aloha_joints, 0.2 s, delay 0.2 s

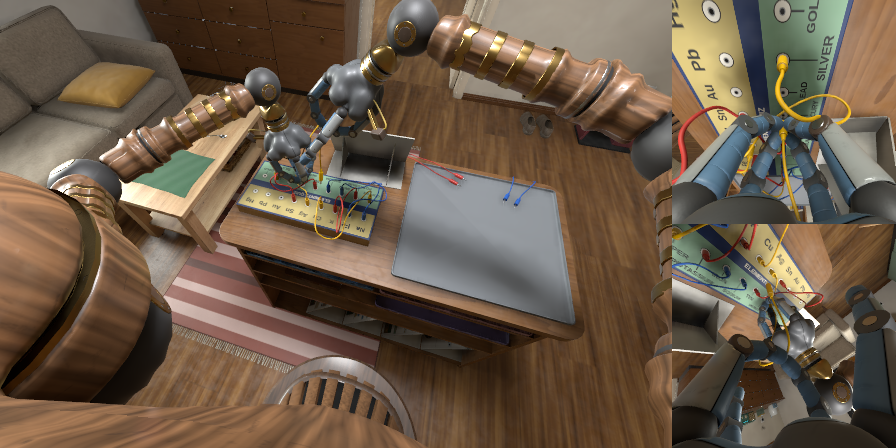R joints 17 90 -83 97 97 -62 -11, 637 232 289, 0 58 -82, 0 82 58, 0, tips 0 -7 165, 116 0 177, 0 7 164, -116 0 177. L joints 65 68 -86 105 80 -91 -96, 647 317 79, 0 -23 -97, 70 69 -17, 5, tips 0 12 179, 14 -1 179, -1 -13 179, -12 0 178. Torso joints 294. Base. Camera 105 25 726, 52 17 -83, 31 -95 0
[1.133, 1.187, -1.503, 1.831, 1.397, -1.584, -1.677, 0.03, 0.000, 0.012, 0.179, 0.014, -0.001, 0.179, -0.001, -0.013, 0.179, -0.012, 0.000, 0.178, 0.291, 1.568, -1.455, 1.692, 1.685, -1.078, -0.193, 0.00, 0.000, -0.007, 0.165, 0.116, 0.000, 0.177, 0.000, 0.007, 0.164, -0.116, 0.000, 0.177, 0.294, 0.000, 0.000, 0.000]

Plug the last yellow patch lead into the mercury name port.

[1.135, 1.181, -1.509, 1.826, 1.390, -1.579, -1.684, 0.00, 0.000, -0.008, 0.166, -0.015, 0.000, 0.159, 0.000, 0.018, 0.158, 0.014, 0.000, 0.160, 0.291, 1.568, -1.455, 1.692, 1.686, -1.078, -0.193, 0.00, 0.000, 0.000, 0.159, 0.116, 0.000, 0.177, 0.000, -0.002, 0.157, -0.116, 0.000, 0.177, 0.294, 0.000, 0.000, 0.000]
